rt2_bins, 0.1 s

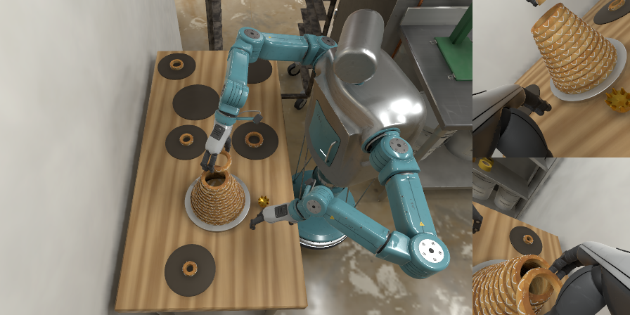R 566 68 1101, 1 0 -100, 78 62 1, 75, tips 16 1 125, 21 91 125, 4 92 126. L 449 276 973, 0 0 -100, -97 25 0, 96, tips 15 14 122, 21 -105 125, 4 -109 124. Base. Camera 679 612 1976, -16 -51 -84, -96 29 1

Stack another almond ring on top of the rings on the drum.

0 132 135 125 128 128 127 94 128 128 128 128 128 128 128 128 128 128 128 128 128 128 128 0 128 128 128 128 128 128 128 128 128 128 128 128
